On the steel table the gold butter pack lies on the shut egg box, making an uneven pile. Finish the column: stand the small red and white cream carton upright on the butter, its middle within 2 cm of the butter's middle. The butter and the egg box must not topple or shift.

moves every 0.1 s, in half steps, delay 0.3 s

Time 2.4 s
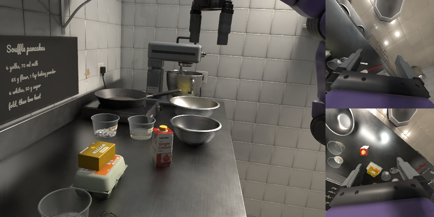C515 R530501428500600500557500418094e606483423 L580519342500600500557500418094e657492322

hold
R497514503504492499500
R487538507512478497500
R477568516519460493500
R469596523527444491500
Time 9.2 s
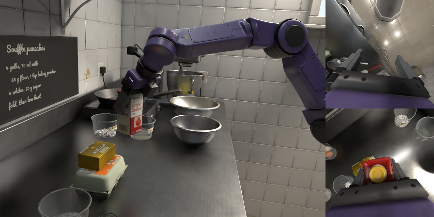C515 R475551434456584532557499582058e582495432 L580519342500600500557500418094e657492322

R431520441500464500500
R450530459500474500500
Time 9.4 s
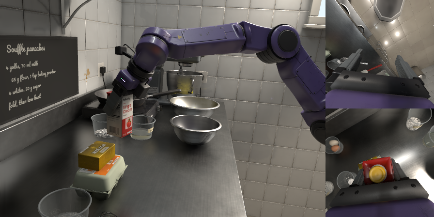C515 R466551427451584523543500591058e576501431 L580519342500600500557500418094e657492322

R471536476
R489530488
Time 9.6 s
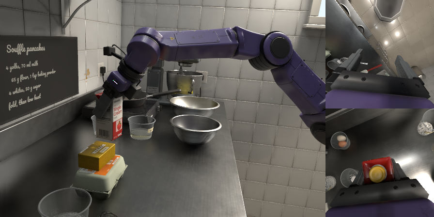C515 R461552423449584519535499594058e573504430 L580519342500600500557500418094e657492322

R498522494
R501512498
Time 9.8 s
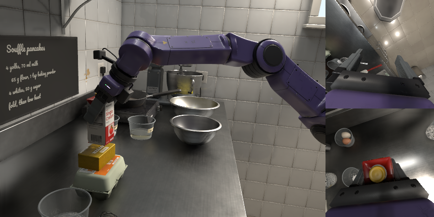C515 R457556419448584515527499596058e568510428 L579519342500600500557500418094e657492322

R502510499
R502506499
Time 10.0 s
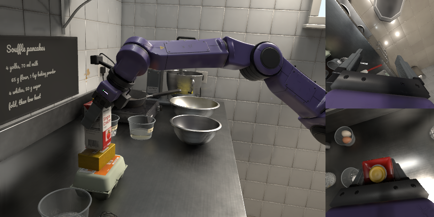C515 R456558418447584515526500596058e567511428 L579519342500600500557500418094e657492322

hold
hold
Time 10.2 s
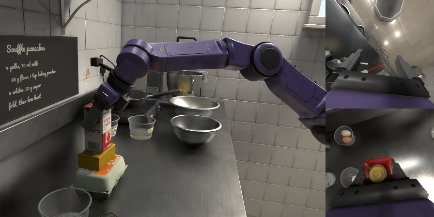C515 R456559418447584515526500596058e567511428 L580519342500600500557500418094e656492322

hold
hold
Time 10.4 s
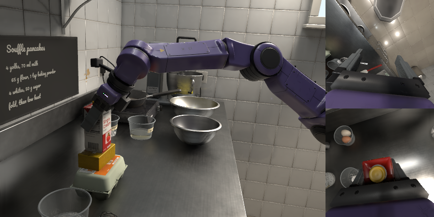C515 R456559418447584515526500596058e567511428 L580519342500600500557500418094e656492322

R500498500500500500500
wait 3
R500500500500500500517
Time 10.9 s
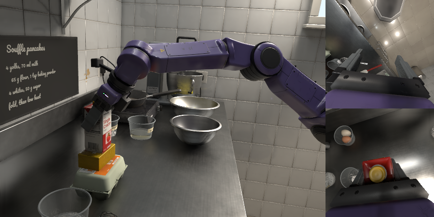C515 R456559418447584514526500596058e567511428 L580519342500600500557500418094e656492322

hold
hold
hold
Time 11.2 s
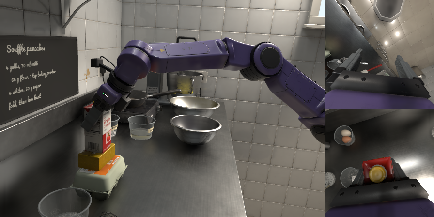C515 R456559418447584514526500596059e567511428 L580519342500600500557500418094e656492322

R504492499500500500519
R512476497
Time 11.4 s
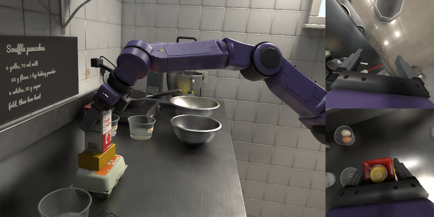C515 R456559418447584514526500596075e567511428 L580519342500600500557500418094e656492322

R523450494
R537420490
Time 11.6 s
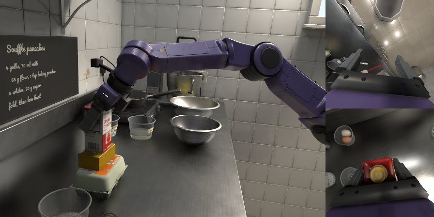C515 R456559418447584514526500596094e567511428 L580519342500600500557500418094e656492322

R548400486
R552386484
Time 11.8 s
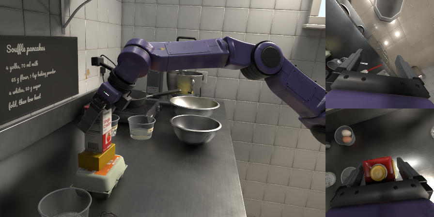C515 R457557418447584514526500596094e568510429 L580519342500600500557500418094e656492322

R552388484
R544400487
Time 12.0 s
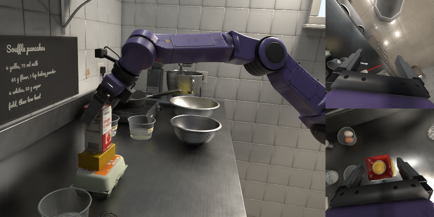C515 R460551417447584514526500597094e570507429 L580519342500600500557500418094e656492322

R535424491
R519454495
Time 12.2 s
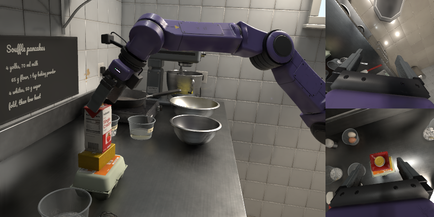C515 R464541416447584514526500597094e574503429 L580519342500600500557500418094e656492322

hold
hold
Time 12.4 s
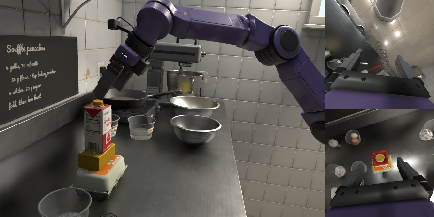C515 R469532415447584514526500597094e578499429 L580519342500600500557500418094e656492322

hold
hold
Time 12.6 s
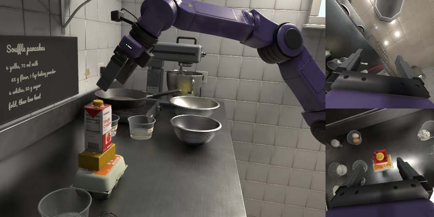C515 R470529415447584514526500597094e578498429 L580519342500600500557500418094e656492322

hold
hold
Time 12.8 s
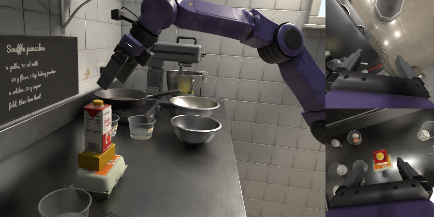C515 R470529415447584514526500597094e578498429 L580519342500600500557500418094e656492322

hold
hold
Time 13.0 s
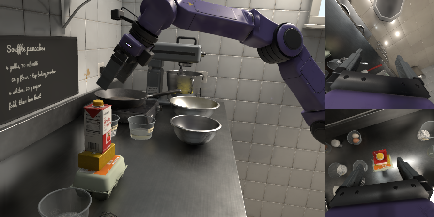C515 R470529415447584514526500596094e578498429 L580519342500600500557500418094e656492322

hold
hold
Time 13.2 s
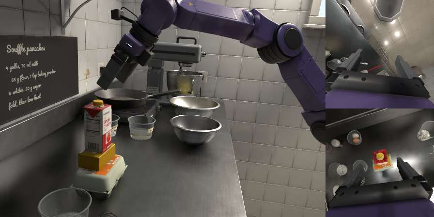C515 R470529415447584514526500596094e578498429 L580519342500600500557500418094e656492322

hold
hold
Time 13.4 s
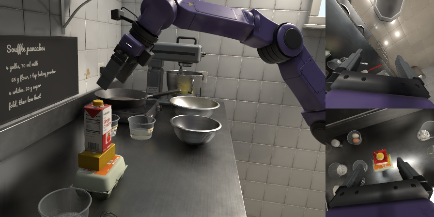C515 R470529415447584514526500596094e578498429 L580519342500600500557500418094e656492322

hold
hold
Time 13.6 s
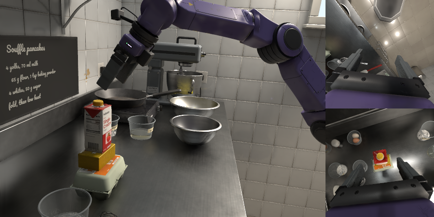C515 R470529415447584514526500596094e578498429 L580519342500600500557500418094e656492322

done
